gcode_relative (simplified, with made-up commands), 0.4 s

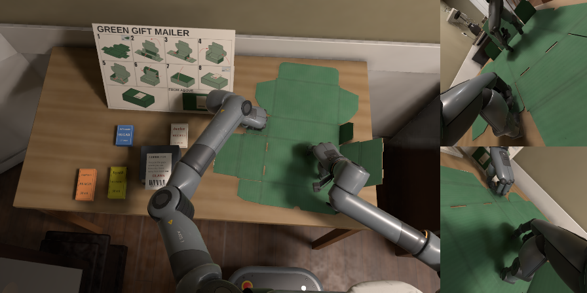R 513 -72 18, 1 1 -100, 96 28 1, 44, tips 17 5 123, 27 88 125, 6 44 75, -13 40 66. L 643 127 0, 17 0 -99, 7 100 1, 2, tips 17 -19 108, 23 -32 83, 6 -44 75, -13 -40 67. Base. Camera 124 204 1213, 35 2 -94, 3 -100 -2

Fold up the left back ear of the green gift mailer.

T1 G91 G1 X0.0 Y0.0 Z0.0 A0.0 B0.0 C0.0 S40.9
T2 G91 G1 X0.0 Y-2.6 Z9.7 A5.8 B-0.6 C0.0 S1.3
